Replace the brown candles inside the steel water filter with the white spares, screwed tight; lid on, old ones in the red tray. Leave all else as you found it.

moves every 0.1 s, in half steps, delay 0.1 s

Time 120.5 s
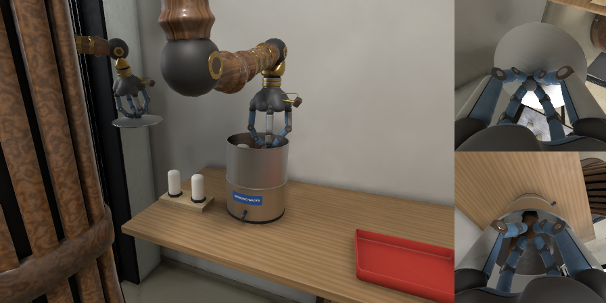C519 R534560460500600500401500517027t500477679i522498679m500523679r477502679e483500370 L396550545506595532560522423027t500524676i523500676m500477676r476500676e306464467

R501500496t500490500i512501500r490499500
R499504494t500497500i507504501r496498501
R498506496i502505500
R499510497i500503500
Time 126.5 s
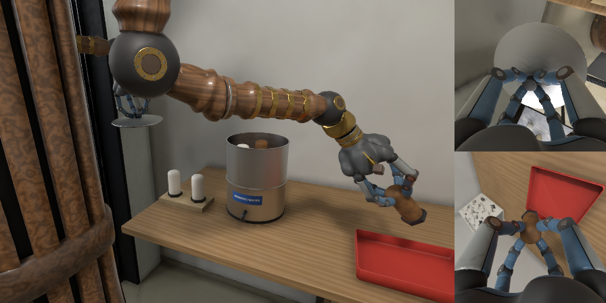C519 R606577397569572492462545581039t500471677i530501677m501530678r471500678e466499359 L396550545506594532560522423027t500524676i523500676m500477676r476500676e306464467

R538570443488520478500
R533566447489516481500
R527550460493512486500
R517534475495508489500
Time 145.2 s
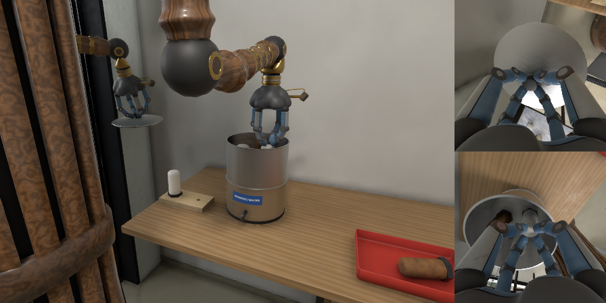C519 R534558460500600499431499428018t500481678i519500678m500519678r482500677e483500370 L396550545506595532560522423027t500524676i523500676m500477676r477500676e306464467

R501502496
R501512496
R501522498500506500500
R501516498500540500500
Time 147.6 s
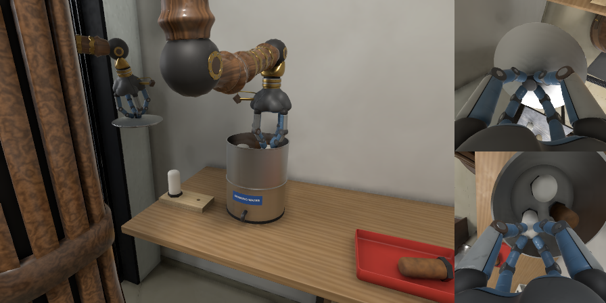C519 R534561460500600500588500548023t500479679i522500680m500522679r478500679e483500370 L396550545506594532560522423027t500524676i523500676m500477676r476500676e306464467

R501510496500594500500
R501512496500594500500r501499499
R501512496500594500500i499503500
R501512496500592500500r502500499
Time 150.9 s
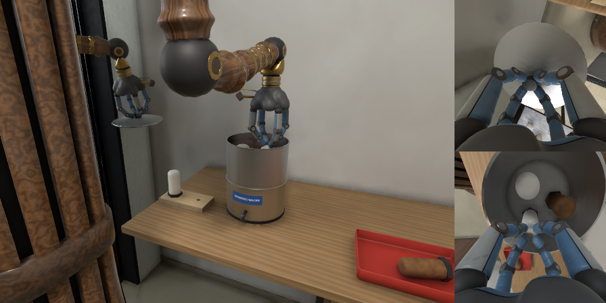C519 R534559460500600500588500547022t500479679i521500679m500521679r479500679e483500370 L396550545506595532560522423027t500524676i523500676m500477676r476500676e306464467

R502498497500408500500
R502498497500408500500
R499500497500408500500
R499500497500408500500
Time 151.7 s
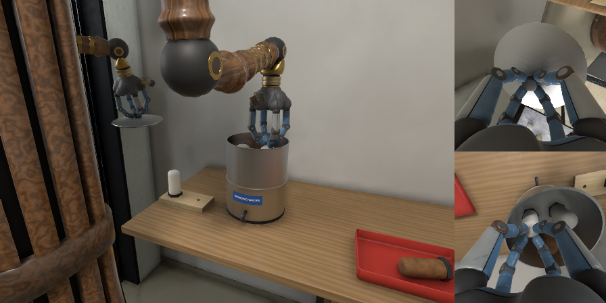C519 R534559460500600500474500596022t500479679i521500679m500521679r479500679e483500370 L396550545506595532560522423027t500524676i523500676m500477676r476500676e306464467

R499500497500408500500
R499500497500408500500
R502498497500408500500
R502498497500408500500
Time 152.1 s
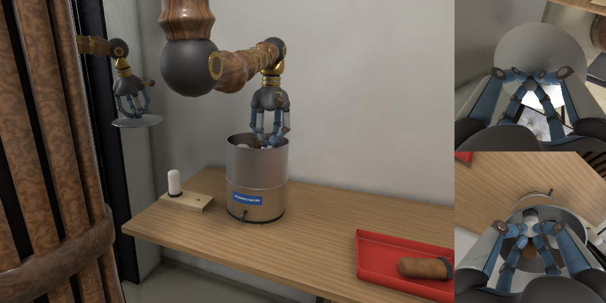C519 R534559460500600500412500547022t500479679i521500679m500521679r479500679e483500370 L396550545506595532560522423027t500524676i523500676m500477676r476500676e306464467

R502500497500408500500
R501500496500408500500
R499498497500408500500
R499498497500406500500
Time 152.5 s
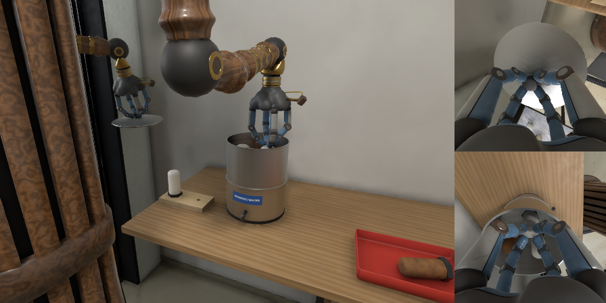C519 R534559460500600500401500486022t500479679i521500679m500521679r479500679e483500370 L396550545506595532560522423027t500524676i523500676m500477676r476500676e306464467

R499500497502408501500
R501508496502434501500
R502518497500472500500
R502518497500518500500
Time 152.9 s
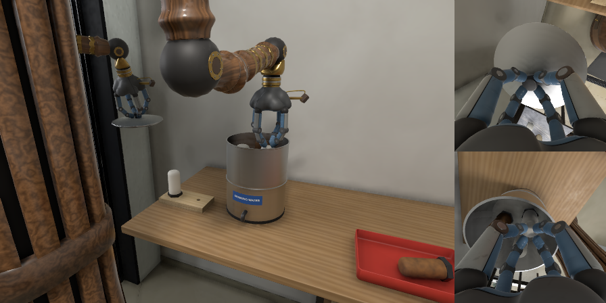C519 R534561460500600500430500428022t500479679i521500679m500521679r479500679e483500370 L396550545506595532560522423027t500524676i523500676m500477676r476500676e306464467

R501514496500564500500t500499500
R501514496500588500500
R502512497500594500500
R502512497500596500500i500501500r500498501
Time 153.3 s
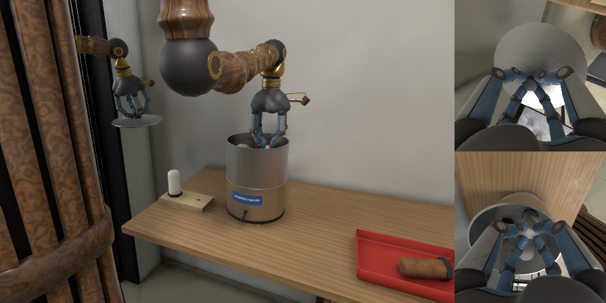C519 R534561460500600500405500468023t500479679i521499679m501521679r479501678e483500370 L396550545506594532560522423027t500524676i523500676m500477676r476500676e306464467

R502512497500596500500
R501512496500596500500r500497501
R501512496500596500500i500501500m498499500
R501512496500594500500
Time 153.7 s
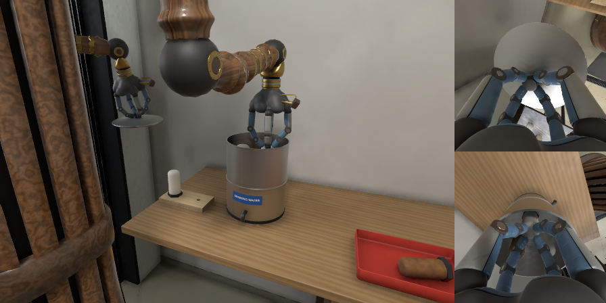C519 R534561460500600500405500531023t500479679i522499679m501522679r479501679e483500370 L396550545506594532560522423027t500524676i523500676m500477676r476500676e306464467

R501512496500594500500r500497501
R502512494499596502500
R502512494499596502500
R501512496500594500500m498499499
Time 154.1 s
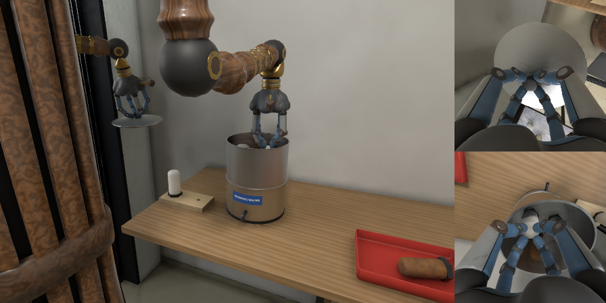C519 R534561460500600500457500590023t500479679i522499679m500522679r479501679e483500370 L396550545506594532560522423027t500524676i523500676m500477676r476500676e306464467

R501512496500594500500i499502501
R502512494499596502500m499500499
R502512494499596502500i499503501m501500500
R501514496500594500500r500497500
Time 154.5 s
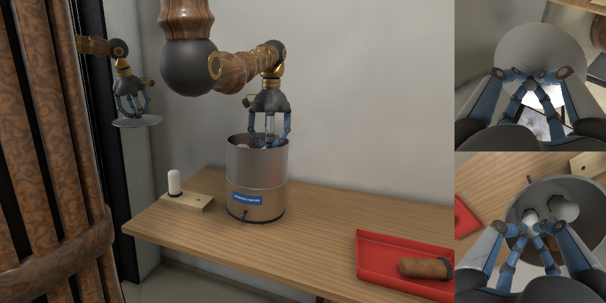C519 R534561460500600500527500596023t500478679i522499679m498521678r479500679e483500370 L396550545506594532560522423027t500524676i523500676m500477676r476500676e306464467

R501514496500594500500
R499514494500596500500i499503500r500498499
R499512494500596500500
R502512494500594500500i500503500
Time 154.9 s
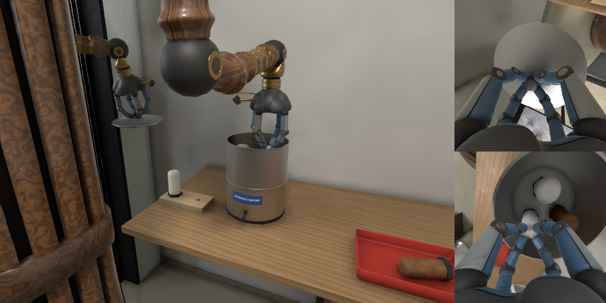C519 R534561461500600500584500554023t500478679i521500679m499521679r477499679e483500370 L396550545506594532560522423027t500524676i523500676m500477676r476500676e306464467

R502512494500594500500i500503501r502499500
R499512494500596500500
R499512494500596500500t500501500
R501512496499594502500m501500500r503499499
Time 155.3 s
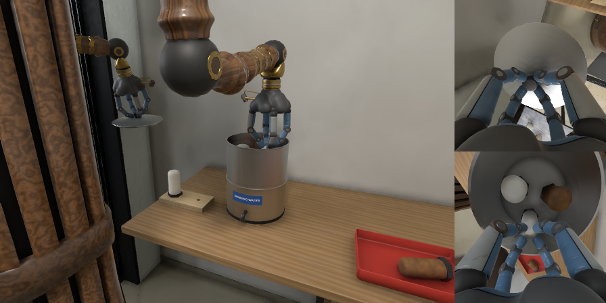C519 R534561460500600500600500494023t500478679i521500679m499521679r477499679e483500370 L396550545506594532560522423027t500524676i523500676m500477676r476500676e306464467

R501512496499594502500 Lt500478486i463497474m504536475r537498473
R501512496500594500500r503499499
R499512494500596500500
R499512494500596500500r504499499
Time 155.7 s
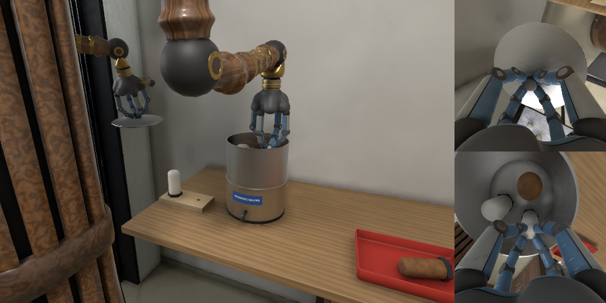C519 R534561460500600500565500424023t500479679i521500679m500522679r477500679e483500370 L396550545506594532560522423027t500524676i523500676m500477676r477499676e306464467

R501512496500594500500m501500500
R501512496500594500500t500500499i500502500
R501512496500596500500
R501512496500578500500r504498498
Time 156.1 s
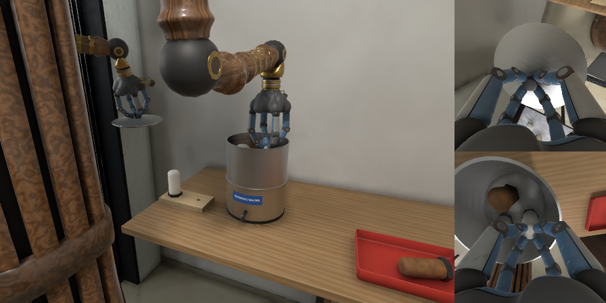C519 R534562460501600500498500400023t500479678i521501679m500522679r478501679e483500370 L396550545506594532560522423027t500524676i523500676m500477676r477499676e306464467

R501512496499540502500m500499500
Rt500500501r504498498
hold
Rr505498498
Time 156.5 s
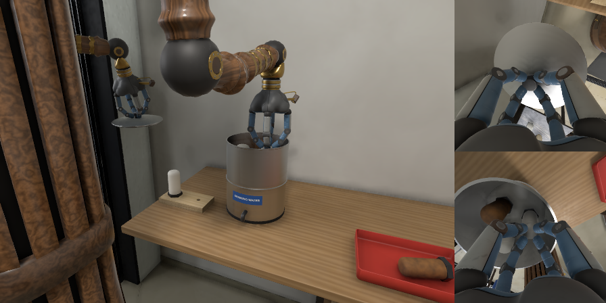C519 R534562460500600499473499404023t500479678i522500679m500522679r478500679e483500370 L396550545506594532560522423027t500524676i523500676m500477676r477499676e306464467

R501506496
R501494496i499501500
R501488496502482501500m500499500
R501490496502446501500i499499500r501500500
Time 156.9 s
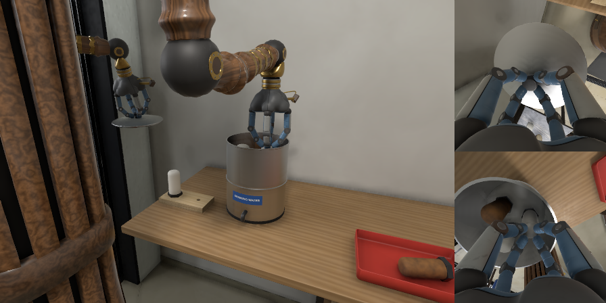C519 R534561460500600499475499403022t500479679i521502679m500521679r481499678e483500370 L397550545506595532560522423027t500524676i523500676m500477676r477499676e306464467

R501494496500418500500i500499500r498501501
R501498496500408500500r497501501
R499500497500408500500
R501500498500408500500
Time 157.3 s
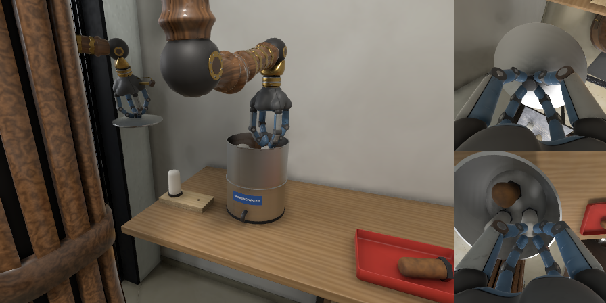C519 R534560460500600500536500407022t500479679i521501679m500521679r480499678e483500370 L396550545506594532560522423027t500524676i523500676m500477676r477499676e306464467

R501498498500408500500i500499500
R502498497502408501500
R502500497502408501500
R501500496500408500500
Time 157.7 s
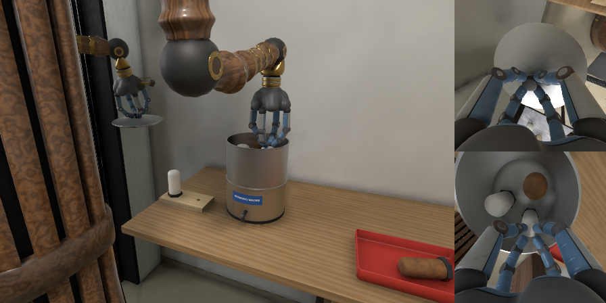C519 R534560460500600500592500462022t500479679i521500679m500521679r479500679e483500370 L397550545506595532560522423027t500524676i523500676m500477676r477499676e306464467

R501500496500408500500
R501500498500408500500 Lt501478486i463496473r537500473
R501500498500408500500
R502500497500408500500
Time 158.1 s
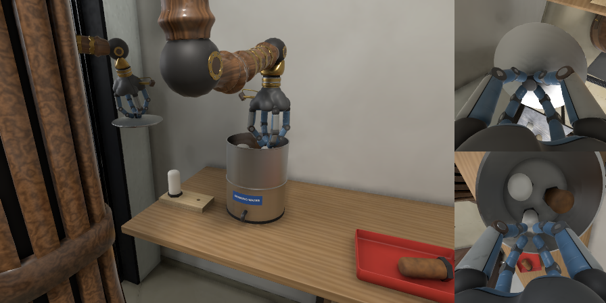C519 R534560460500600500595500532022t500479679i521500679m500521679r479500679e483500370 L396550545506595532560522423027t500524676i523500676m500477676r477500676e306464467

R501500496500408500500
R499498497500408500500
R499498497500408500500
R499500497500406500500
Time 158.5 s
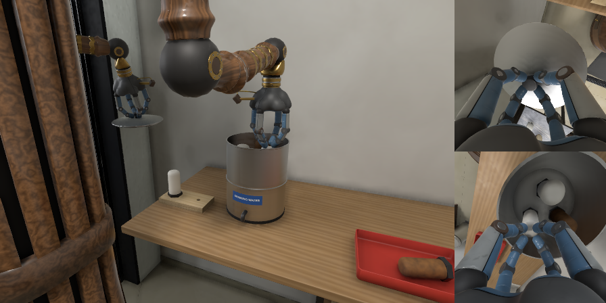C519 R534560460500600500558500582022t500479679i521500679m500521679r479500679e483500369 L396550545506595532560522423027t500524676i523500676m500477676r477500676e306464467

R499500497500406500500
R502500497500408500500
R502498497500408500500
R501498498500408500500
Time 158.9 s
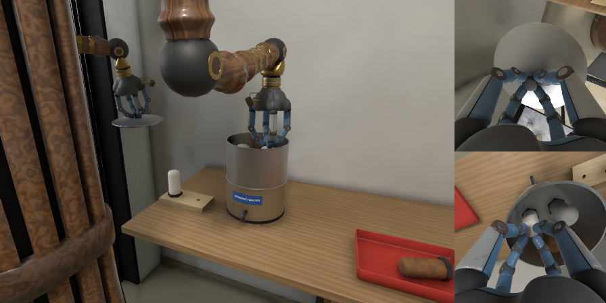C519 R534560460500600500489500599022t500479679i521500679m500521679r479500679e483500369 L396550545506595532560522423027t500524676i523500676m500477676r477500676e306464467

R501500498500408500500
R501500496500408500500
R501498496500408500500
R501498496500408500500
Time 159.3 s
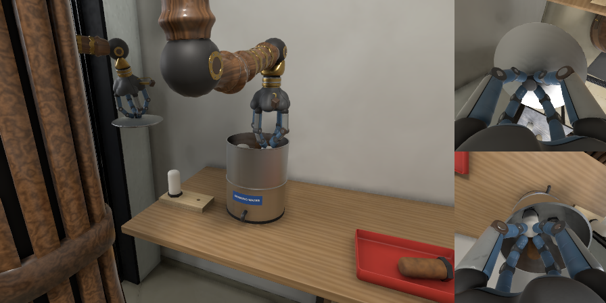C519 R534560460500600500426500567022t500479679i521500679m500521679r479500679e483500370 L397550545506595532560522423027t500524676i523500676m500477676r477500676e306464467

R501500498500408500500
R501500498500408500500
R499500497500408500500
R501498496500408500500
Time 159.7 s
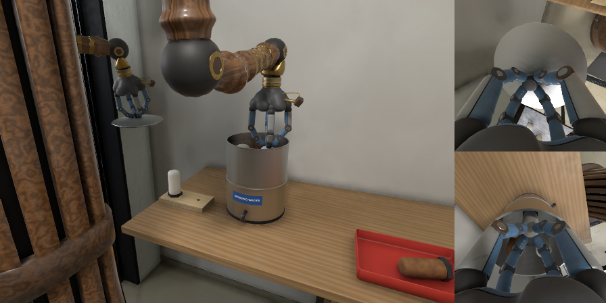C519 R534560460500600500400500502022t500479679i521500679m500521679r479500679e483500370 L396550545506595532560522423027t500524676i523500676m500477676r477500676e306464467

R501498496500408500500
R499500497502408501500
R499504497502420501500
R502514497501456498500
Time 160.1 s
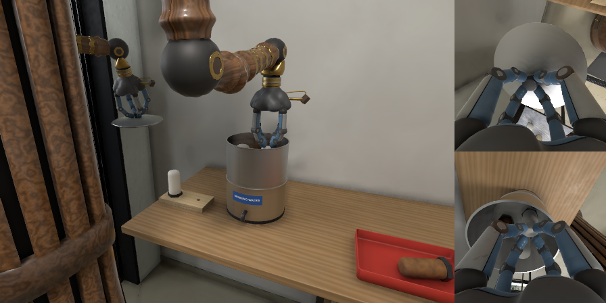C519 R534560460500600500427499432022t500479679i521500679m500521679r479500679e483500370 L396550545506595532560522423027t500524676i523500676m500477676r477500676e306464467

R502520497501500498500
R501514496500548500500
R501512496500582500500m499500500
R502512497500592500500i500501500r500500501 Lt501478486i463495473m503536475
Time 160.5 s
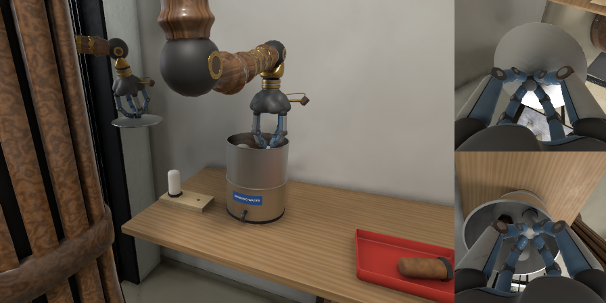C519 R534562460500600500411500454022t500479679i521499679m501521679r479500678e483500370 L396550545506594532560522423027t500524676i523500676m500477676r477500676e306464467

R502512497500594500500i500502500m498501500
R501512496500596500500
R501512496500596500500r499500501
R501512496500596500500
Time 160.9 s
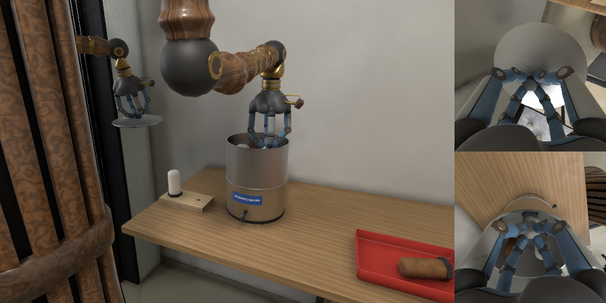C519 R534562460500600500403500524023t500479679i522500679m500522679r479500678e483500370 L396550545506594532560522423027t500524676i523500676m500477676r476500676e306464467

R501512496500594500500t500499499m498499500
R501512496500594500500
R501512496500596500500
R501512496500596500500t500500501i499501500
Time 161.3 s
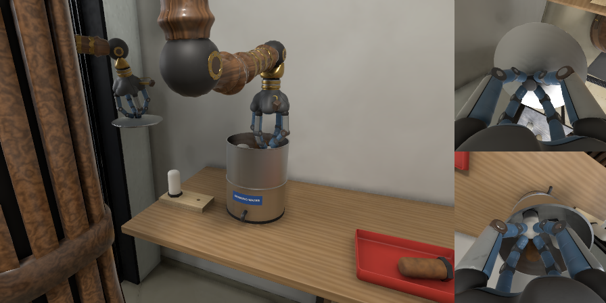C519 R534562460501600500436500577024t500478678i522500679m500522679r479500678e483500370 L396550545506594532560522423027t500524676i523500676m500477676r476500676e306464467

R501512496500594500500
R501512496500594500500r498500502
R501512496500594500500i499502500m499499500
R501512496500596500500
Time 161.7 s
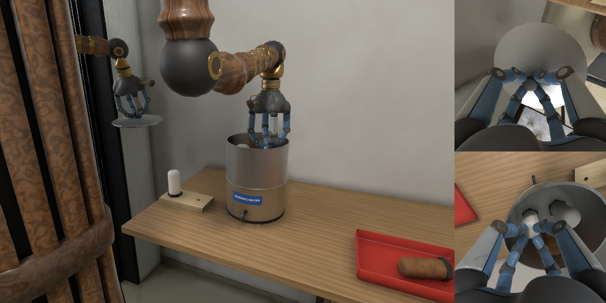C519 R534562460501600500502500600023t500478679i522499679m499522679r479500679e483500370 L396550545506594532560522423027t500524676i523500676m500477676r476500676e306464467

R501512496502596501500
R501512496502594501500t500501499m500499500
R501512496499594502500i499503500r499500500
R501512496499594502500m501499500
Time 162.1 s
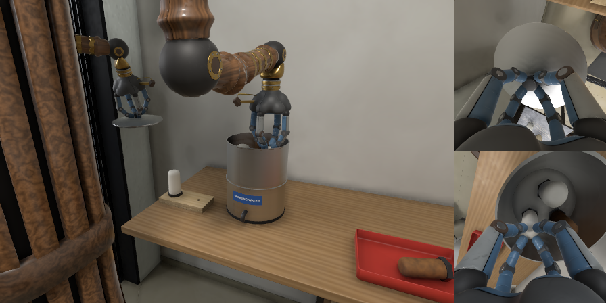C519 R534562460500600500568500574023t500478679i522499679m499521679r478500680e483500369 L396550545506594532560522423027t500524676i523500676m500477676r476500676e306464467

R501512496500596500500
R501512496500596500500r500501500
R500512493500594500500m502499500
R499512494500594500500i499504501r501501500
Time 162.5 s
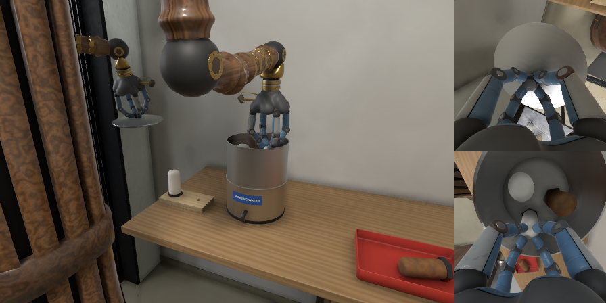C519 R534562461501600500599499510023t500478679i521499678m498521679r477500679e483500370 L396550545506594532560522423027t500524676i523500676m500477676r476500676e306464467

R501512496499596502500t500501500m503499500
R501512496501596503500m503499499r502500499
R502512494502594501500
R500512493500594500500i500504500r503499499
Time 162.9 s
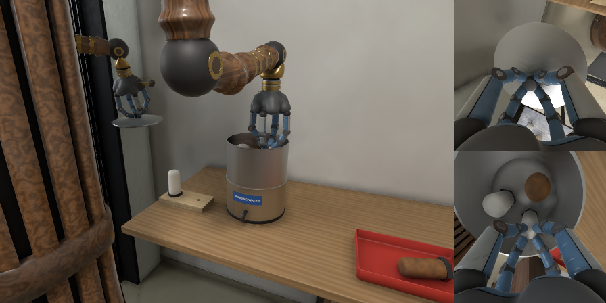C519 R534562461500600500576500435023t500479679i521499679m499522679r477501679e483500370 L396550545506594532560522423027t500524676i523500676m500477676r476500676e306464467

R499512494499596502500i500505500
R501512496499596502500r504499499
R501512496500594500500m502498499r504498499
R499512494500594500500
